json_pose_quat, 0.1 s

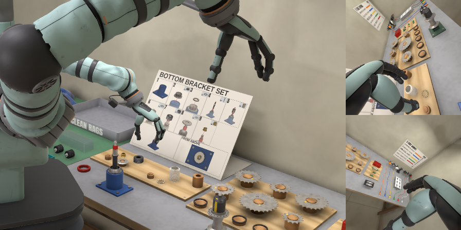R 331 -430 588, 0 0 -100, 100 0 0, 81, tips 13 -10 103, 18 89 104, 3 90 105. L 470 297 164, -1 -1 -100, -80 60 0, 45, tips 12 -11 105, 20 -69 106, 6 -69 106. Base. Camera -165 -1240 858, 40 85 -35, 91 -41 5
{"right": {"position": [0.331, -0.430, 0.588], "rotation": [0.000, 0.707, 0.707, 0.000], "gripper": 0.081, "thumb": [0.013, -0.010, 0.103], "index": [0.018, 0.089, 0.104], "middle": [0.003, 0.090, 0.105]}, "left": {"position": [0.470, 0.297, 0.164], "rotation": [0.006, 0.447, -0.895, 0.003], "gripper": 0.045, "thumb": [0.012, -0.011, 0.105], "index": [0.020, -0.069, 0.106], "middle": [0.006, -0.069, 0.106]}, "base": [0.000, 0.000, 0.000]}

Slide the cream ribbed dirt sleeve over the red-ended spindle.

{"right": {"rotation": [-0.001, 0.707, 0.707, 0.001]}, "left": {"position": [0.514, 0.293, 0.137], "rotation": [0.002, 0.485, -0.874, 0.002], "thumb": [0.012, -0.010, 0.105], "middle": [0.006, -0.069, 0.105]}}
